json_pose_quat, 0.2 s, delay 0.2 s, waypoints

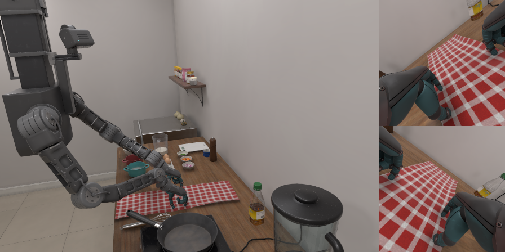R 566 -84 15, 1 0 -100, 100 -3 1, 30, tips 14 15 124, 15 76 125, 7 43 74, -10 40 66. L 575 94 16, 1 0 -100, -100 4 -1, 30, tips 14 -15 124, 15 -77 125, 6 -43 74, -10 -41 66. Base. Camera 395 -1297 827, 19 94 -30, 97 -22 -5
{"right": {"position": [0.566, -0.084, 0.015], "rotation": [0.004, 0.719, 0.695, 0.003], "gripper": 0.030, "thumb": [0.014, 0.015, 0.124], "index": [0.015, 0.076, 0.125], "middle": [0.007, 0.043, 0.074], "ring": [-0.010, 0.040, 0.066]}, "left": {"position": [0.575, 0.094, 0.016], "rotation": [0.004, -0.691, 0.722, -0.006], "gripper": 0.030, "thumb": [0.014, -0.015, 0.124], "index": [0.015, -0.077, 0.125], "middle": [0.006, -0.043, 0.074], "ring": [-0.010, -0.041, 0.066]}, "base": [0.000, 0.000, 0.000]}

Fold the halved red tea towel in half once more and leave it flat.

{"right": {"position": [0.563, -0.085, 0.010], "rotation": [0.006, 0.719, 0.695, 0.003], "gripper": 0.016, "thumb": [0.016, 0.023, 0.123], "index": [0.016, 0.069, 0.124]}, "left": {"position": [0.573, 0.095, 0.011], "rotation": [0.006, -0.692, 0.722, -0.008], "gripper": 0.000, "thumb": [0.018, -0.052, 0.114], "index": [0.019, -0.043, 0.115], "middle": [0.006, -0.043, 0.071], "ring": [-0.010, -0.041, 0.063]}}
